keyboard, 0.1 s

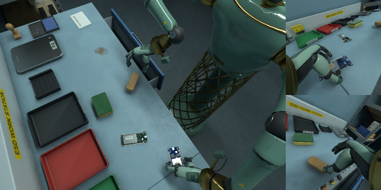R -12 528 380, -21 95 -24, -93 -11 36, 55, tips 12 6 105, 17 73 106, 4 73 105. L 144 630 33, -11 85 52, 98 0 21, 33, tips 13 -8 93, 13 -71 93, 5 -37 62. Camera 645, 2 90 43, 100 -2 0

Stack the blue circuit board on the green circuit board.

L> f2
